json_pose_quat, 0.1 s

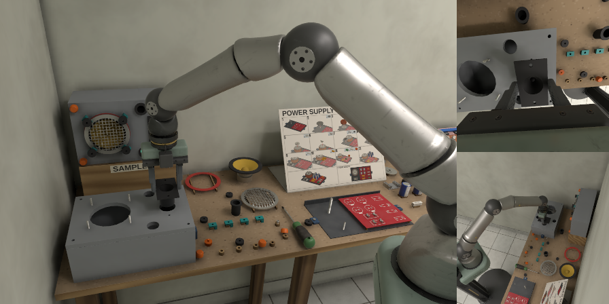R 667 -77 186, 0 0 -100, -84 -55 0, 55. Base. Camera 295 597 670, 26 -85 -45, -95 -31 4
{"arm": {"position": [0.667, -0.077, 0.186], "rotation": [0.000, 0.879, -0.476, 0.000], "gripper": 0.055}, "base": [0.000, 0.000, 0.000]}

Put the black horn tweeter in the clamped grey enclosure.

{"arm": {"position": [0.666, -0.077, 0.183], "rotation": [-0.001, 0.879, -0.476, 0.000], "gripper": 0.045}}
